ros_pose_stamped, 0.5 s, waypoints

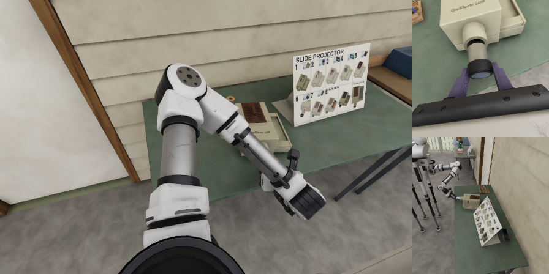R 516 -333 66, 74 -20 -64, -25 -97 1, 46. Base. Camera 245 -24 620, 64 -20 -74, -30 -95 0
pose: {position: {x: 0.5158, y: -0.3326, z: 0.0662}, orientation: {x: 0.899, y: -0.114, z: 0.418, w: 0.057}}
gripper: {position: 0.0464}
base: {forward: 0.0000, left: 0.0000, turn_left: 0.000}

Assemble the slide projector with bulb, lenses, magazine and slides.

pose: {position: {x: 0.5283, y: -0.3350, z: 0.0654}, orientation: {x: 0.902, y: -0.115, z: 0.412, w: 0.059}}
gripper: {position: 0.0364}
base: {forward: 0.0003, left: -0.0004, turn_left: 0.000}
